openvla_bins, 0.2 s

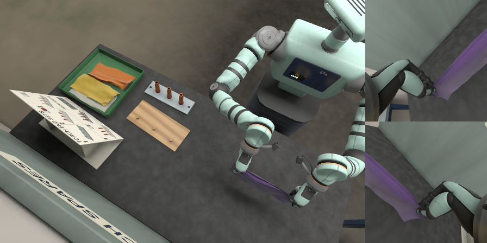R 217 186 829, -3 42 91, -51 78 -38, 0, tips 13 24 105, 18 36 103, 3 37 104. L 400 286 787, -2 42 91, 51 -77 37, 0, tips 13 -23 105, 17 -34 103, 4 -35 104. Base. Camera 1028, 2 -42 -91

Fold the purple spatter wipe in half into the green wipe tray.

128 128 128 128 128 128 0 128 128 128 128 128 128 128 128 128 128 128 128 128 128 128 0 128 128 128 128 128 128 128 128 128 122 94 128
